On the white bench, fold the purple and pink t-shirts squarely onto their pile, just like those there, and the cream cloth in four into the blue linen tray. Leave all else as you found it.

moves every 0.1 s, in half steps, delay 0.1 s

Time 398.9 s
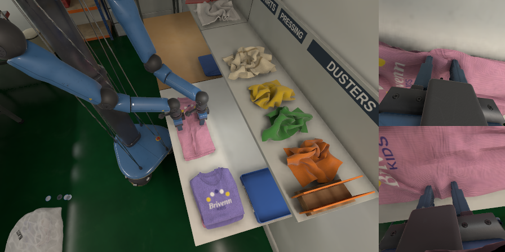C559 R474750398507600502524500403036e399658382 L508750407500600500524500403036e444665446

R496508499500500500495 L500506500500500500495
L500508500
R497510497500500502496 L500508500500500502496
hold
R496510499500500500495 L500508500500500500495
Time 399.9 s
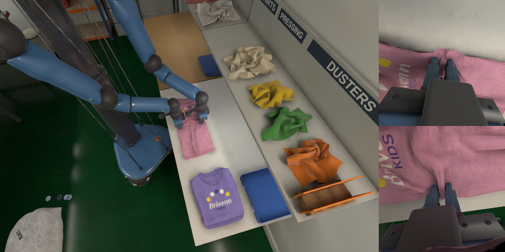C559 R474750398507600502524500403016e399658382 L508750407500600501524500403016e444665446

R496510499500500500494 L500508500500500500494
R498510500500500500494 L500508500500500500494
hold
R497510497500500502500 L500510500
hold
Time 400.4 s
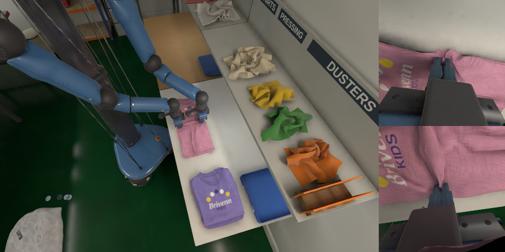C559 R474750398507600502524500403005e399658382 L508750407501600500524500403007e444665446

hold
hold
L500508500
hold
hold
L500510500
hold
hold
L500508500
hold
L500510500
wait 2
L500508500
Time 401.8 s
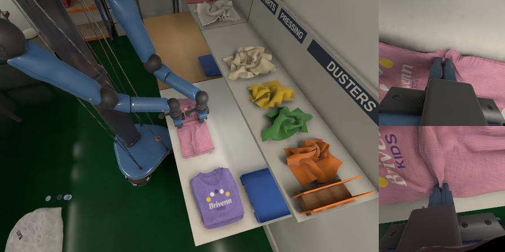C559 R474750398507600502524500403005e399658382 L508750407500600500524500403007e444665446

hold
R498512500 L500510500
hold
R497510497
hold
R498510500 L500508500
hold
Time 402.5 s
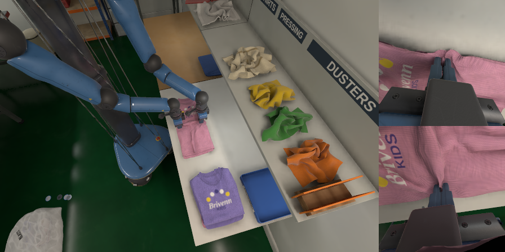C559 R474750398507600502524500403005e399658382 L508750407501600500524500403007e444665446

hold
L500510500
hold
hold
L500508500
hold
L500510500
hold
hold
hold
L500508500
hold
hold
L500510500
hold
hold
L500508500
hold
L500510500
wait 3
L500508500
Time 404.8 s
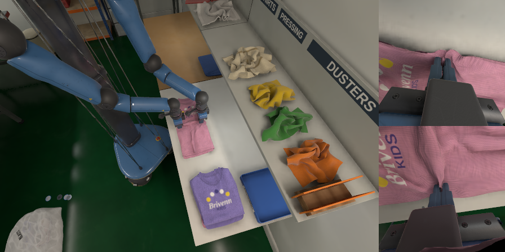C559 R474750398507600501524500403005e399658382 L508750407501600500524500403007e444665446

hold
hold
L500510500
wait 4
R502502499
hold
L500508500
R502502500
R502500500
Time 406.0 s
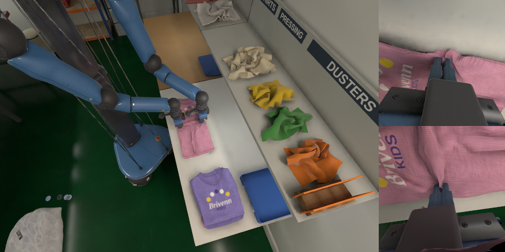C559 R474750398507600502524500403005e399658382 L508750407500600500524500403007e444665446

hold
hold
hold
hold
R500502498500500500517
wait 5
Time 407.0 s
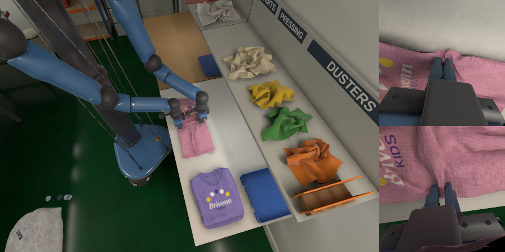C559 R474750397507600502524500403016e399658382 L508750407500600500524500403007e444665446

hold
hold
hold
R502502500
hold
R504504499
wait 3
R498504500500500500503 L500506500498500508500
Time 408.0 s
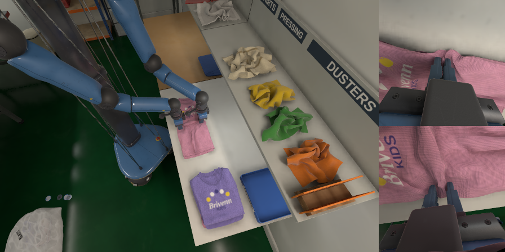C559 R474750397507600501524500403022e400658382 L508750407500600500524500403007e444665446

R496504499500500502507 L499502498497500514500
R499498498 L500502498496500516500
R502492499499500504511 L500502500496500517500
R506488501499500506500 L500502500496500516500
R509488504499500506500 L500502500497500514500
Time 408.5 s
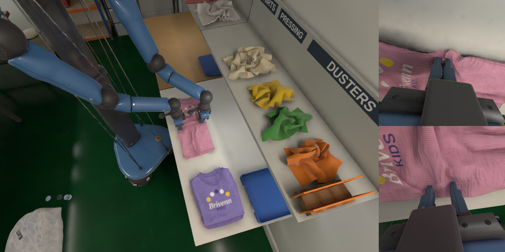C559 R474750397505600501524500403033e400658382 L508750406489599498524500403006e449663444

R511496505499500506500
R512502503 L498502500499500504500
R510504502499500504500
R506504501
hold
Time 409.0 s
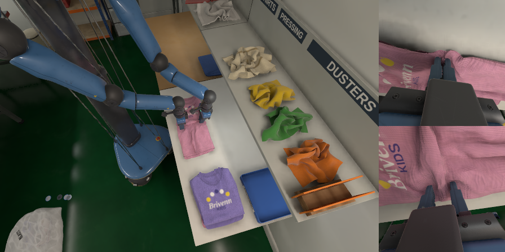C559 R477749398500600500524500403033e407653383 L508749406483598496524501403006e453662443

hold
hold
L500504500
hold
R500504500
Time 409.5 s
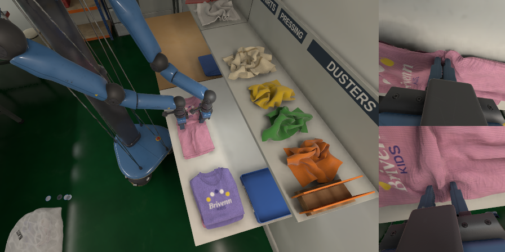C559 R477749398500600500524500403033e408653384 L508750406483598496524500403006e453662443

R500508500
R502508500
R500508500
R500508500
hold
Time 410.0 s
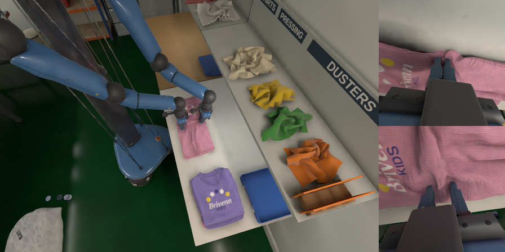C559 R477750398500600500524500403033e409652384 L508749406483598496524500403006e453661443

hold
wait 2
R498508500500500502497
hold
hold
R498508500
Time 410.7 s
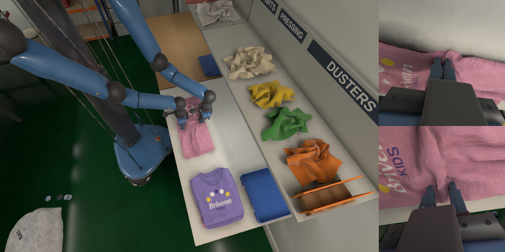C559 R477750398500600500524500403030e410651384 L508750406483598496524500403006e453661443

R498508500502500500496
hold
R496508499500500502496
hold
R496508499500500500495
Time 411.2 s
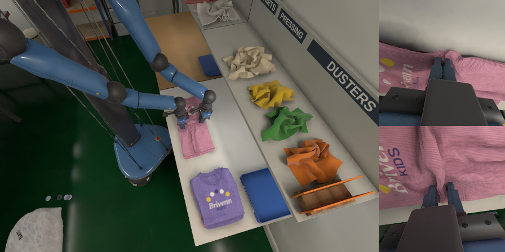C559 R478750398500600500524500403023e411651384 L508749406483598496524500403006e453661443

hold
R496510499500500502496
hold
R496508499500500502495
hold
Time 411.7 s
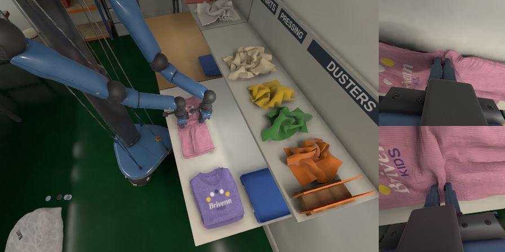C559 R478750399500600500524500403016e411651384 L508749406483598496524500403006e453661443

R496508499500500502494
R495508497502500500494
hold
R496510499500500502500
hold
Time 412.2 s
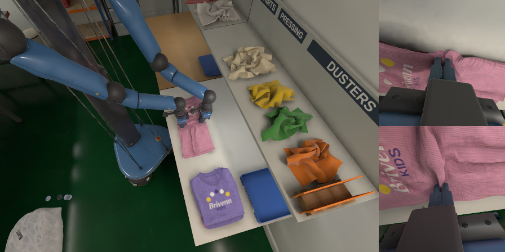C559 R478750398500600501524500403004e410651384 L508749406483598496524500403006e453661443

hold
R494508499
hold
hold
hold
R496510499
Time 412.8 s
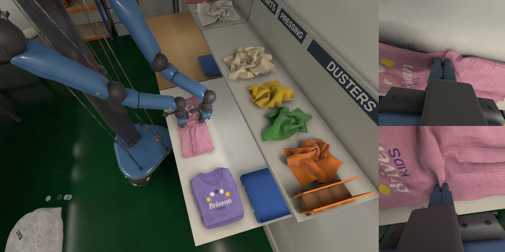C559 R478750398500600500524500403004e410651384 L508750406483598496524500403006e453661443

hold
hold
hold
R494508499
hold
hold
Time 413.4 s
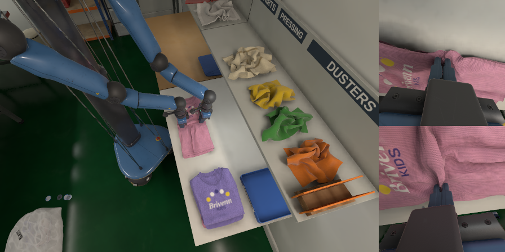C559 R478750398500600500524500403004e411651384 L508750406483598496524500403006e453661443

hold
hold
R496510499
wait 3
R494508499
hold
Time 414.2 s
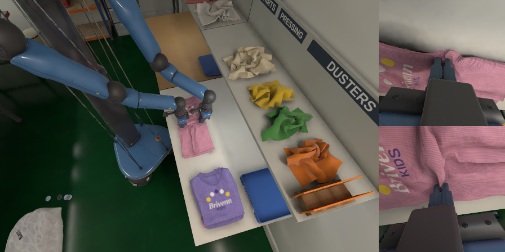C559 R478750399500600500524500403004e411651384 L508749406483598496524500403006e453661443

hold
hold
R496510499
hold
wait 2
R494508499
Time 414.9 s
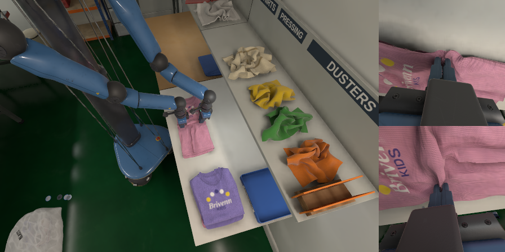C559 R478750399500600500524500403004e411651384 L508749406483598496524500403006e453661443

hold
hold
hold
R496510499
hold
hold
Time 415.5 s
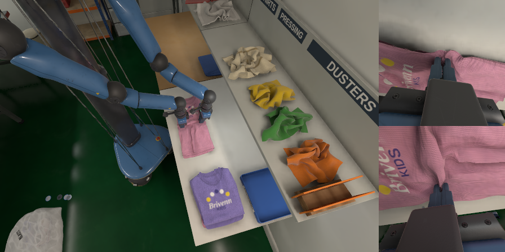C559 R478750399500600500524500403004e411651384 L508749406483598496524500403006e453661443

hold
R494508499
hold
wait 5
R496510499
hold
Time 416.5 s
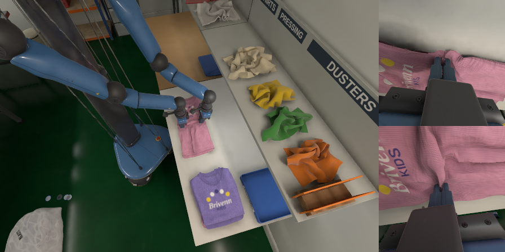C559 R478750398500600500524500403004e410651384 L508750406483598496524500403006e453661443

hold
R494508499
hold
hold
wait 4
R496502499 L500496500
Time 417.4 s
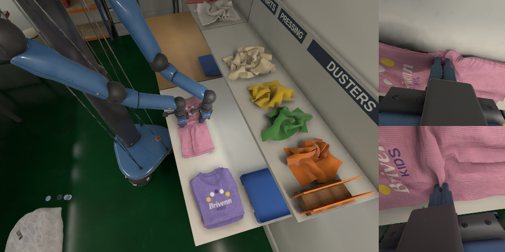C559 R478750398500600500524500403004e410651384 L508750406483598496524500403006e453661443

R494492499500498500500 L500488500
R496480499500498498500 L502478500500500498500
R496470499500500498500 L502470500
R496466499500500498500 L500468500500500498490
R498470500500500498500 L500472500
